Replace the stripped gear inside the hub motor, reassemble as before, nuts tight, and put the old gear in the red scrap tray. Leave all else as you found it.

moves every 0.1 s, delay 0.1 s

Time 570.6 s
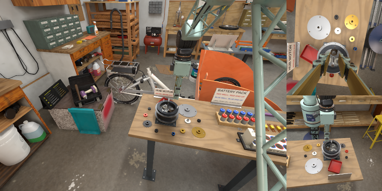C537 R557623414501600500479500402030e556473316

hold
R494503501
R488508502
R490517502
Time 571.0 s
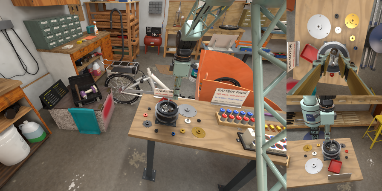C537 R555624414500600500478500402030e556473316

R497525501
R500531500
R500533500
R500533500
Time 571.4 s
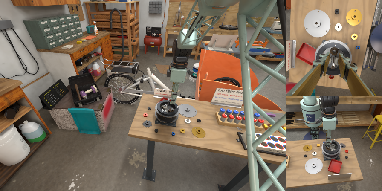C537 R553637414500600499479499402030e554478323

R501532500
R500529500
R500523500
R500516500
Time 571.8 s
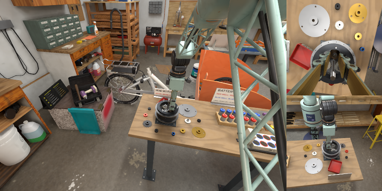C537 R553648414500600499478499402030e554483328

R500509500
R500504499
R500503499
hold
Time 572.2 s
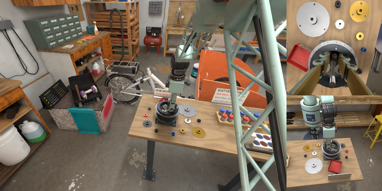C537 R553652414500600500479500402030e554485330

hold
R500500501500500500470
hold
R500500500
hold
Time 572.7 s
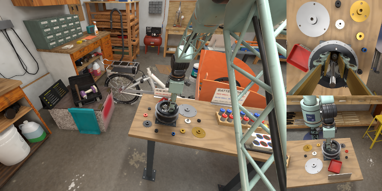C537 R553652414500600500479500402023e554485330

hold
hold
hold
hold
R500489500
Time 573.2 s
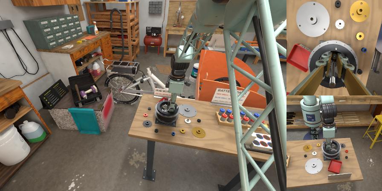C537 R553652414500600500479500402018e554485330

R500476500
R500465499
R500462500
R500460500
